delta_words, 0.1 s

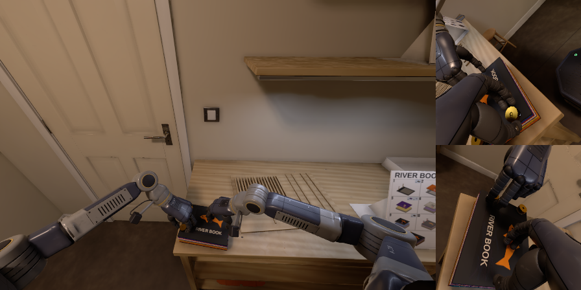R 5 600 325, -1 100 0, -89 -1 46, 51, tips 15 14 124, 24 80 126, 6 80 125, -10 40 66, -22 39 59. L -135 596 306, 0 100 0, -97 0 24, 26, tips 18 -27 124, 24 -67 125, 5 -68 125, -10 -41 56, -22 -41 51. Base. Camera 665, 0 57 82, 100 0 0

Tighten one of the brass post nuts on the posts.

R right 1 down 8 near 1 tipaway 0 open 1t502500500i500500500m500503501r500500500l500500500 L down 1 away 1 ccw 7 open 1t498501500i500500500m501501500r500501504l500502505 B500500500
